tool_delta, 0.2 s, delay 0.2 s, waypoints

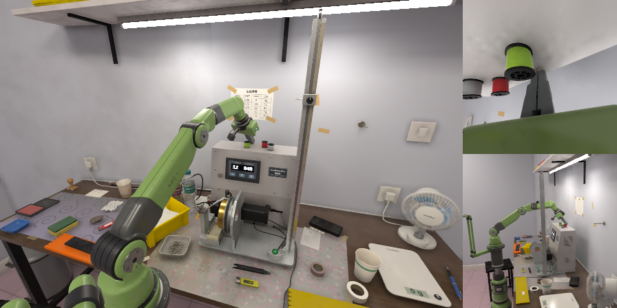R 100 299 919, 37 81 46, -78 0 63, 0. Camera 666, 0 36 93, 100 0 0

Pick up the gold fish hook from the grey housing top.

R513516497491505487501
